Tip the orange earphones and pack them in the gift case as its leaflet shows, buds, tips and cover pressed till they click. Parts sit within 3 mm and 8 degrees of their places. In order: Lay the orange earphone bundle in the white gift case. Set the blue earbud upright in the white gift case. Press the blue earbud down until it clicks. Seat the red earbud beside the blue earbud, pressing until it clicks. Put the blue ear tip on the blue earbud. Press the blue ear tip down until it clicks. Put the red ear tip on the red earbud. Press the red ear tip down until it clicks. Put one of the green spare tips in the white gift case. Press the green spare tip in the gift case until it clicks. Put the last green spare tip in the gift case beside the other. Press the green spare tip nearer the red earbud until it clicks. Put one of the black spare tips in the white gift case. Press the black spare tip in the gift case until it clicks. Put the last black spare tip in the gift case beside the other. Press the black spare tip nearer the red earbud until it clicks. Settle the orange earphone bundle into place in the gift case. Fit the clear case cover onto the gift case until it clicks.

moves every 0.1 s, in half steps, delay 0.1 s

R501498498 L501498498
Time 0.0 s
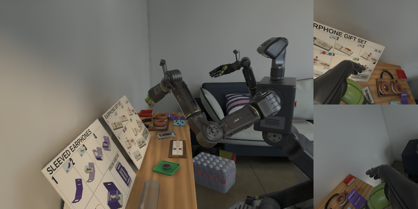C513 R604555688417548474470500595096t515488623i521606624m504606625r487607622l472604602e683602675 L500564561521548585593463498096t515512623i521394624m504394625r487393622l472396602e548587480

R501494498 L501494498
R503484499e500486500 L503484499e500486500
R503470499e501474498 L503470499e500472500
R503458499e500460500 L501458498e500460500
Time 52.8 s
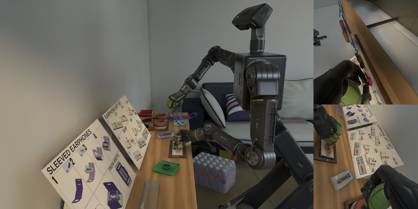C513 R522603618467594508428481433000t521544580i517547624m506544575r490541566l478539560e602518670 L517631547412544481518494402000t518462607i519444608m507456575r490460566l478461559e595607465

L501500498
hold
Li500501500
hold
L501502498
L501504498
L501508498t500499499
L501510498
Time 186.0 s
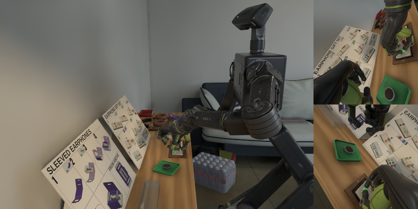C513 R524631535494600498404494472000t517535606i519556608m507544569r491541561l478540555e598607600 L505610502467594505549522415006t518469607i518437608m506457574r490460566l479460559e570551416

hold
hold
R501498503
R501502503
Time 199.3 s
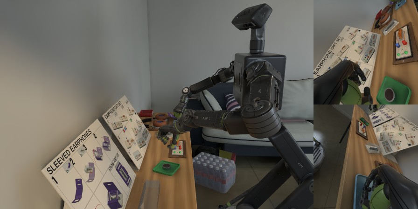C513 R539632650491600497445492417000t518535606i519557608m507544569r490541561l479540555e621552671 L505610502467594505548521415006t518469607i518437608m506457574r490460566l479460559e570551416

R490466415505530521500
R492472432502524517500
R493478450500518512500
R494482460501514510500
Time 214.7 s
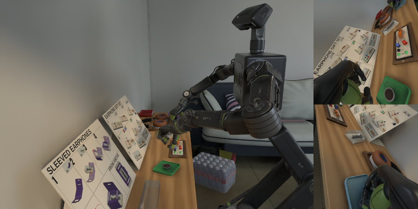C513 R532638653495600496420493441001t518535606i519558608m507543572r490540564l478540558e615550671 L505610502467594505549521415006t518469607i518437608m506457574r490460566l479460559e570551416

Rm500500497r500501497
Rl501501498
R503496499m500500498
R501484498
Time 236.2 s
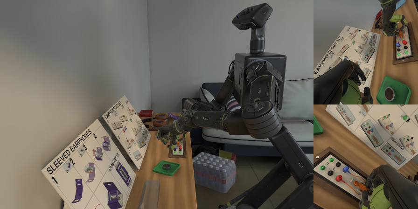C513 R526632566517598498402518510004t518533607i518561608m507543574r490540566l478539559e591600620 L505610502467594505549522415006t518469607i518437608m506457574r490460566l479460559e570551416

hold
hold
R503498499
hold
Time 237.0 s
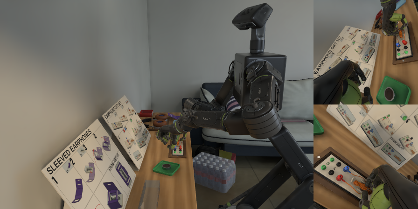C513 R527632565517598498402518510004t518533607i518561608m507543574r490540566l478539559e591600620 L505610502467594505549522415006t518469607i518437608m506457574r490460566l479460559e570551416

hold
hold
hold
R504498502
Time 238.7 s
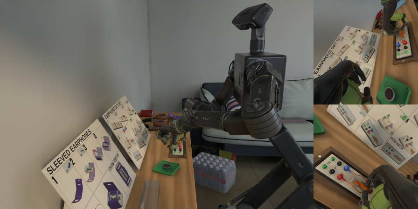C513 R527632565517598498402518510004t518533607i518561608m507543574r490540566l478539559e592600621 L505610502467594505549522415006t518469607i518437608m506457574r490460566l479460559e570551416

hold
hold
hold
hold
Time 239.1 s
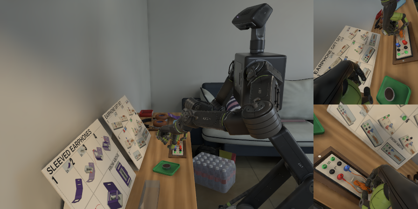C513 R527632565517598498402518510004t518533607i518561608m507543574r490540566l478539559e592600621 L505610502467594505549522415006t518469607i518437608m506457574r490460566l479460559e570551416

R500498500
hold
R501496503
hold
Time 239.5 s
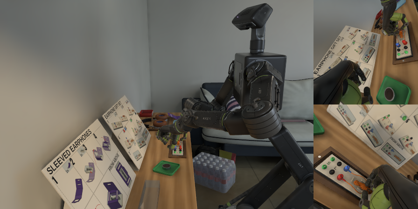C513 R527632565517598498402518510004t518533607i518561608m507543574r490540566l478539559e591600620 L505610502467594505549522415006t518469607i518437608m506457574r490460566l479460559e570551416

hold
R502498501
hold
hold
R502492501
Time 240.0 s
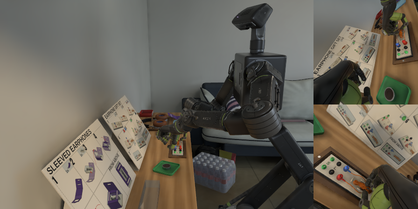C513 R527631565517598498402518510004t518533607i518561608m507543574r490540566l478539559e591600620 L505610502467594505549522415006t518469607i518437608m506457574r490460566l479460559e570551416

R504488502500500504500
R515492501502500517500
R529500502504500525500
R529504502504500523500
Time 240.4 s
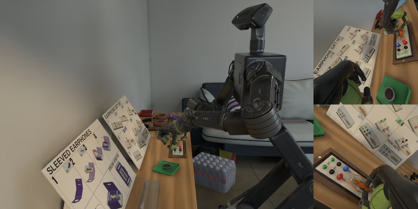C513 R529630566507600500401507511004t518533607i518561608m507543574r490540566l478539559e596601623 L505610502467594505549522415006t518469607i518437608m506457574r490460566l479460559e570551416

R519506499501500514500
R509510500499500506500
R504512500
R502508501
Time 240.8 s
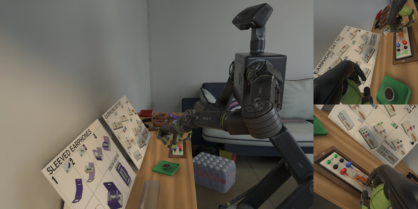C513 R532633565501600500401501511004t518533607i518561608m507543574r490540566l478539559e600602624 L505610502467594505549522415006t518469607i518437608m506457574r490460566l479460559e570551416

R502504501
R504504502
R505506503500500500500
R505506503
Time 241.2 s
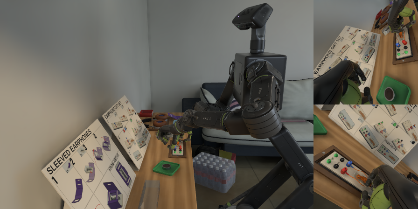C513 R532633565500600500401500511003t518533607i518560607m507543574r490540566l478539559e601602624 L505610502467594505549522415006t518469607i518437608m506457574r490460566l479460559e570551416

R506508501
R506508501
R508508502
R508510502
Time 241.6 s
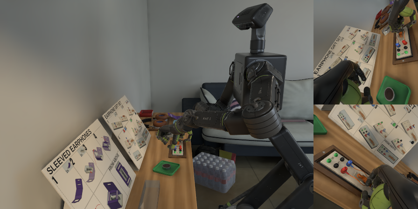C513 R532633565499600500401499511004t518533607i518561607m507543574r490540566l478539559e601602624 L505610502467594505549522415006t518469607i518437608m506457574r490460566l479460559e570551416

R508510502i500500501
R508510502
hold
hold
R504506502e494498503
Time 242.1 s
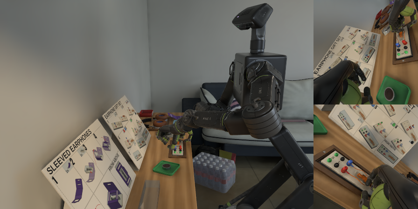C513 R532633565498600500401499511004t518533607i518562608m507543574r490540566l478539559e602602625 L505610502467594505549522415006t518469607i518437608m506457574r490460566l479460559e570551416

R502504501
R502500501i500498501
R502496501
R499496502i500498500
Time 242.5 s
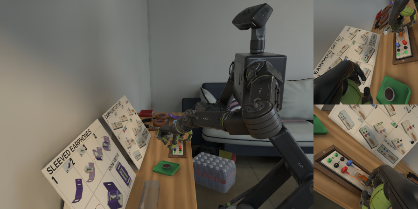C513 R532633565500600500401500511004t518533607i518561609m507543574r490540566l478539559e600602625 L505610502467594505548522415006t518469607i518437608m506457574r490460566l479460559e570551416

R499494502
R501490503i500500499
R498488504
R496484507
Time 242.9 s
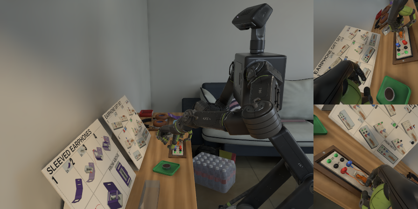C513 R532631566500600500401500510003t518533607i518560608m507543574r490540566l478539559e600602625 L505610502467594505549522415006t518469607i518437608m506457574r490460566l479460559e570551416

R492476510
R487472516
R485472519
R490482515
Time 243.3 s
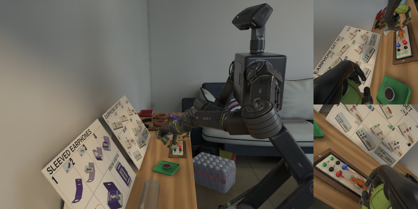C513 R529627568500600500401500510003t518533607i518560608m507543574r490540566l478539559e597600626 L505610502467594505549522415006t518469607i518437608m506457574r490460566l479460559e570551416

hold
hold
R502498501
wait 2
R493510492500500496500t500497500i500504500
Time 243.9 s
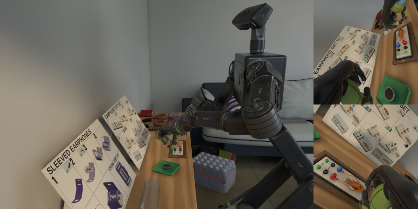C513 R528625569500600500401500510003t518533607i518560608m507543574r490540566l478539559e596600626 L505610502467594505549522415006t518469607i518437608m506457574r490460566l479460559e570551416

R486522481499500490500
R484524480499500490500
R487520486499500493500
R495516493500500496500
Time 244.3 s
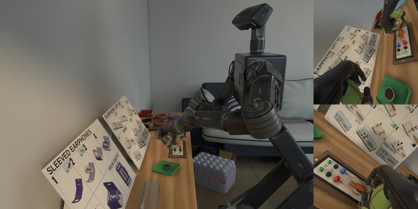C513 R526630565507600500401507510008t517531606i518564608m507543574r490540566l478539559e593601621 L505610502467594505549522415006t518469607i518437608m506457574r490460566l479460559e570551416

R501514498
R504514502
R503514504
hold
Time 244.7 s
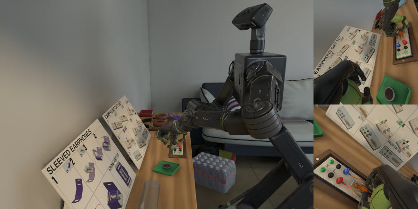C513 R525633565508600500401508510008t517531606i518564608m507543574r490540566l478539559e594601621 L505610502467594505549522415006t518469607i518437608m506457574r490460566l479460559e570551416

hold
R502500501
Ri499500501
hold
Ri499501501
hold
R502502501
hold
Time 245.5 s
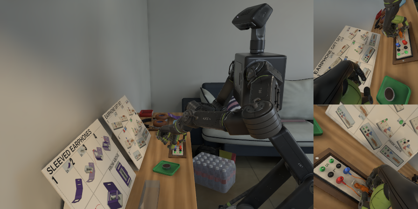C513 R525634565508600500401508510008t517531606i518563607m507543574r490540566l478539559e594601621 L505610502467594505549522415006t518469607i518437608m506457574r490460566l479460559e570551416

R504502502
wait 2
Rt500505500i500496501
hold
Ri500496501
Rt500499500i500500501
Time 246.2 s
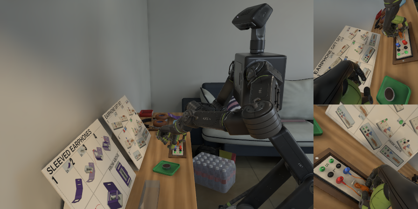C513 R525634565508600500401508510003t518534607i518560607m507543574r490540566l478539559e594601621 L505610502467594505549522415006t518469607i518437608m506457574r490460566l479460559e570551416

Rt500500498i500498499m500500499r500500499
Rm500500497r500500497l500500498
Rt500501499
Ri500498500m500500497r500500497l501500497
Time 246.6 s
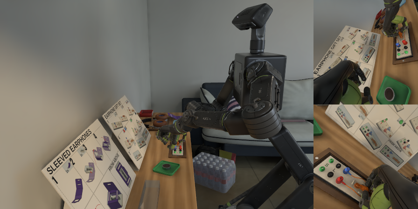C513 R525634565508600500401508511003t518533606i518559607m507543572r490540564l478539558e594601621 L505610502467594505549522415006t518469607i518437608m506457574r490460566l479460559e570551416

Rm500500497l501501498
Rr499501498
hold
hold
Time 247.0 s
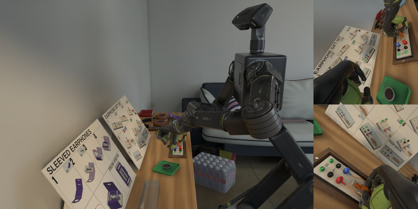C513 R525634565508600500401508511003t518534606i518559607m507543569r490541562l479540556e594601621 L505610502467594505549522415006t518469607i518437608m506457574r490460566l479460559e570551416

R504502502499500506500
R504502500498498512500
R504502500499498515500
R504500500499498515500
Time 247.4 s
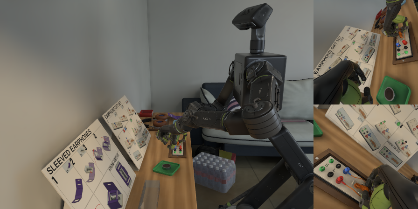C513 R525634565500600499400500510003t518534606i518559607m507543569r490541561l479540556e597602622 L505610502467594505549522415006t518469607i518437608m506457574r490460566l479460559e570551416

R504500502497498514500e518498517
R504500502496498516500
R504500502498498517500
R504500502499498515500
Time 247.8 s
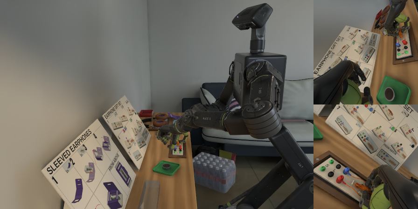C513 R525634565489599497401489508002t518534605i518560608m507543569r490541561l479540556e601601625 L505610502467594505549522415006t518469607i518437608m506457574r490460566l479460559e570551416

hold
hold
hold
R502500501499496502500
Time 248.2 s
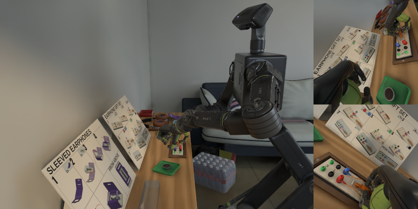C513 R525634565486599496401486508002t518534605i518560608m507543569r490541561l479540556e602602626 L505610502467594505549522415006t518469607i518437608m506457574r490460566l479460559e570551416

R502500501501494503500
R501502503501494503500
R501502503501494503500
R501502503501494503500
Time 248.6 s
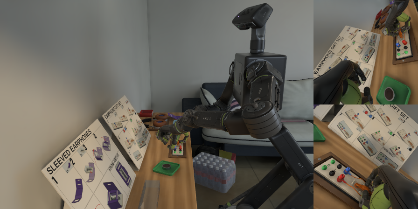C513 R525634565484599496401484504002t518534605i518560608m507543569r490541561l479540556e603601628 L505610502467594505549522415006t518469607i518437608m506457574r490460566l479460559e570551416

R499502502501494503500
R501502503499496502500
hold
R501502503
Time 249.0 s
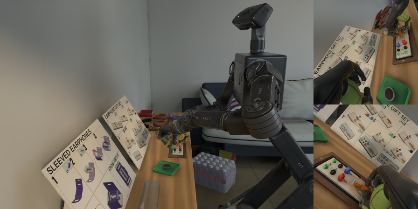C513 R525634564483598495401483501002t518534605i518560608m507543569r490541561l479540556e603600629 L505610502467594505549522415006t518469607i518437608m506457574r490460566l479460559e570551416

hold
hold
R501500503
R501498503
R500498504
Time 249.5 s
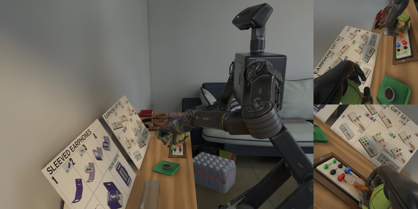C513 R525634565483598495401483501002t518534605i518560608m507543569r490541561l479540556e603600629 L505610502467594505549522415006t518469607i518437608m506457574r490460566l479460559e570551416

R498498504
R498500504
R501502503
hold
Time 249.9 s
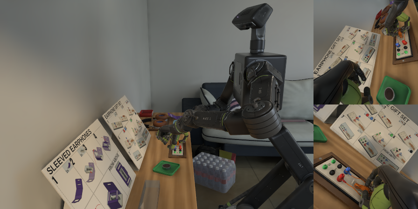C513 R524634565483598495401483501002t518534605i518559608m507543569r490541561l479540556e603600629 L505610502467594505549522415006t518469607i518437608m506457574r490460566l479460559e570551416

hold
Rt500501500
Rt500499501i500500499m500500502r500500501l500499501
Rt500498501i500502500r500499503l500500502
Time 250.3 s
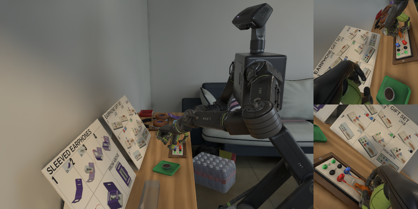C513 R524634565483598495401483501002t518534605i518560608m507543569r490541561l479540556e603600629 L505610502467594505549522415006t518469607i518437608m506457574r490460566l479460559e570551416

Rt500497501i500503500m500500502r500500504l500500502
Rm500500502r500500502l500500502
Rt500497502m499500504r500500502
Rt499497502
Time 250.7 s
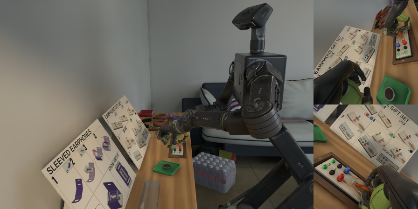C513 R524634565483598495401483501005t518533605i518562608m507543572r490540565l478540558e603600629 L505610502467594505549522415006t518469607i518437608m506457574r490460566l479460559e570551416

Rt499496502l500499501
Rt499496503
hold
Rl501500500
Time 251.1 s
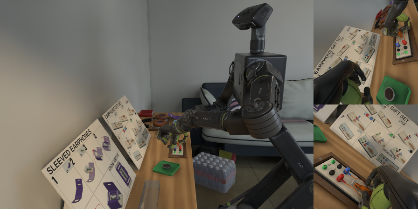C513 R524634565483598495401483501006t517532606i518563608m506543574r490540566l478539559e603600629 L505610502467594505549522415006t518469607i518437608m506457574r490460566l479460559e570551416

Rt500496502
R504498502t500499500i500499499m500501500
R504490502501500498500t500501500i500497499m500500498r500501498l500500498
R502486501500502491500m501500497r500500497
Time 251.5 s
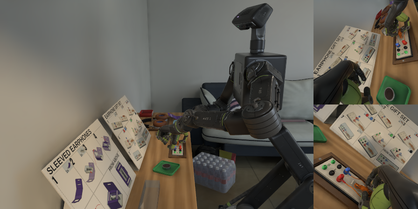C513 R524633565483598495401483501007t517531606i518563607m506543574r490540566l479539559e602600629 L505610502467594505549522415006t518469607i518437608m506457574r490460566l479460559e570551416

R499488502502506480500t500502499m501500497r500500497l500500497
R497490501502508471500t500500501i500501500m500500502r500500502l500500502
R497492501503508470500t500501500i500499500m500500501r500500501l501500502
R499494502503508470500m500500499r500501499l501500500
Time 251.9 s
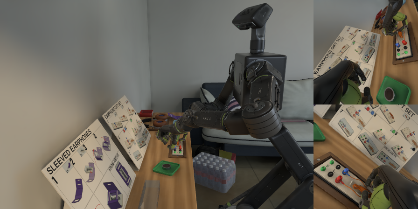C513 R524631565499600497400499505004t518533606i518561607m506543573r490540565l478539558e595600624 L505610502467594505549522415006t518469607i518437608m506457574r490460566l479460559e570551416

R500496504502508471500t500501499m500500497r500500497l500500498e457492479
R501500503501506478500t500499501i500500501m500500502r500500502l500500501
R504502502t500499501i500501501m500500502r500500502
R506504501m500500502r500500502
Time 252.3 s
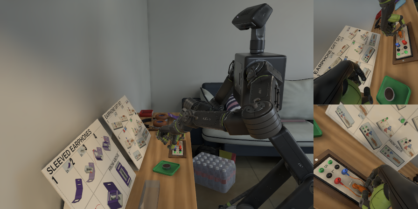C513 R525631565517598498402517510003t518534606i518560608m507543572r490540565l479539558e589599621 L505610502467594505549522415006t518469607i518437608m506457574r490460566l479460559e570551416

R506502501m500501501r500500501
hold
R504498502
hold
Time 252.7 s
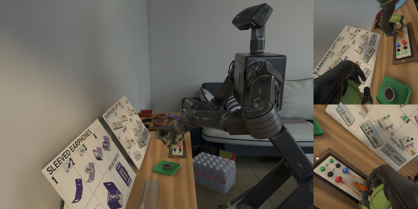C513 R526632565517598498402517510004t518533607i518561608m507544574r490540566l479539559e589599621 L505610502467594505549522415006t518469607i518437608m506457574r490460566l479460559e570551416

R504498502
hold
R504498500
hold
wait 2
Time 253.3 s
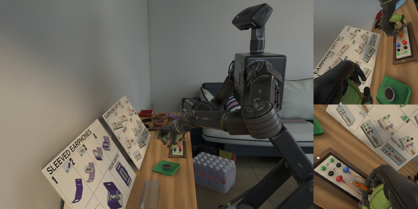C513 R526632565517598498402517510004t518533607i518561608m507544574r490540566l479539559e590599621 L505610502467594505549522415006t518469607i518437608m506457574r490460566l479460559e570551416

hold
R504496502
R504494502
R504496500
hold
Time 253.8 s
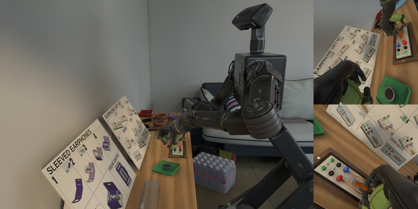C513 R526631565517598498402517510004t518533607i518561608m507544574r490540566l479539559e590599621 L505610502467594505549522415006t518469607i518437608m506457574r490460566l479460559e570551416

R504498500
hold
R504498502
R504498502
hold
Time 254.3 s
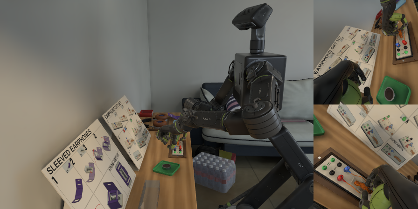C513 R527631565517598498402517510004t518533607i518561608m507544574r490540566l479539559e590599621 L505610502467594505549522415006t518469607i518437608m506457574r490460566l479460559e570551416

R504498500
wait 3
R504498502
hold
hold
